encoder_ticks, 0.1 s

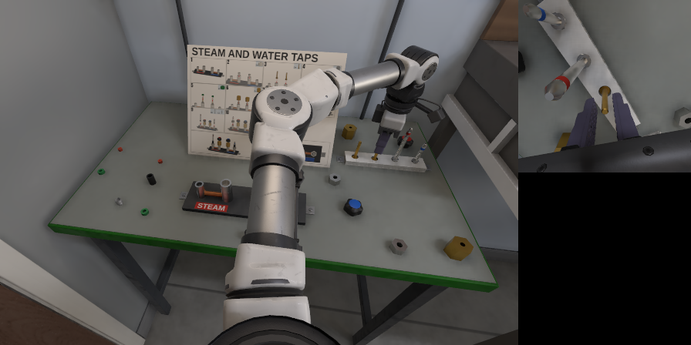R joints -11 103 96 65 76 90 54, 834 -239 63, 0 0 -100, -95 30 0, 22. Torso joints 574. Base. Head 8 46. Camera 250 12 516, 69 10 -72, 15 -99 0
1926,3217,3144,2786,2908,3067,2663,22,574,0,0,2048,2145,2570

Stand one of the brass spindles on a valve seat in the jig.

1925,3212,3147,2790,2912,3062,2661,22,574,0,0,2048,2144,2570
